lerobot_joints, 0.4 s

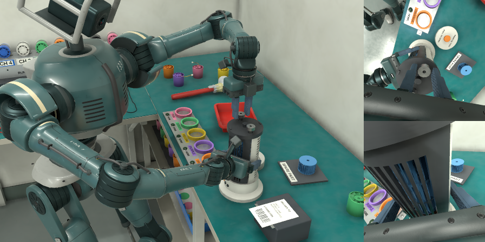R joints 77 3 -108 76 -10 12 -93, 440 234 124, 1 94 -35, 100 -2 0, 94. L joints 113 59 -100 111 -75 95 -159, 413 261 268, -1 0 -100, 51 86 0, 31. Torso joints 406. Base. Camera 851 -704 871, -48 71 -52, 83 55 -2
{"right_j1.pos": 77.5, "right_j2.pos": 3.1, "right_j3.pos": -108.0, "right_j4.pos": 75.9, "right_j5.pos": -9.8, "right_j6.pos": 11.9, "right_j7.pos": -93.1, "right_grip.pos": 85, "left_j1.pos": 112.6, "left_j2.pos": 58.6, "left_j3.pos": -99.8, "left_j4.pos": 111.1, "left_j5.pos": -75.4, "left_j6.pos": 95.2, "left_j7.pos": -158.9, "left_grip.pos": 28, "t1.pos": 405.6, "forward.pos": 0.0, "left.pos": 0.0, "turn_left.pos": 0.0}

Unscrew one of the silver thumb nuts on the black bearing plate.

{"right_j1.pos": 77.6, "right_j2.pos": 3.1, "right_j3.pos": -108.0, "right_j4.pos": 76.1, "right_j5.pos": -9.8, "right_j6.pos": 11.8, "right_j7.pos": -93.0, "right_grip.pos": 82, "left_j1.pos": 114.6, "left_j2.pos": 58.4, "left_j3.pos": -102.2, "left_j4.pos": 111.2, "left_j5.pos": -74.7, "left_j6.pos": 94.3, "left_j7.pos": -119.0, "left_grip.pos": 19, "t1.pos": 404.8, "forward.pos": -0.1, "left.pos": -0.1, "turn_left.pos": 0.0}
